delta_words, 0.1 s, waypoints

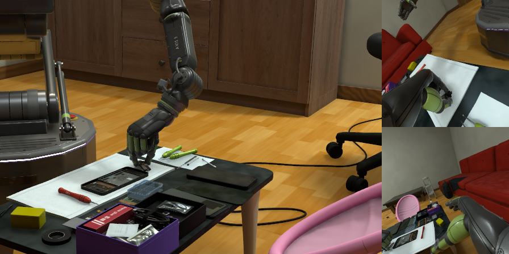R -562 277 1194, 85 50 16, 31 -22 -93, 96, tips 15 -12 123, 21 106 124, 4 106 125, -13 107 122, -28 104 102. L -112 507 1409, -5 100 -1, 89 5 46, 6, tips 15 -31 125, 15 -60 126, 7 -44 69, -10 -41 61, -22 -40 55. Camera 796, 1 28 96, 100 -2 0

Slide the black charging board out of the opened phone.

R away 1 tipaway 0 L right 1 up 1 tipaway 0 close 6t500495498i501505499m500500500r501501501l501501501
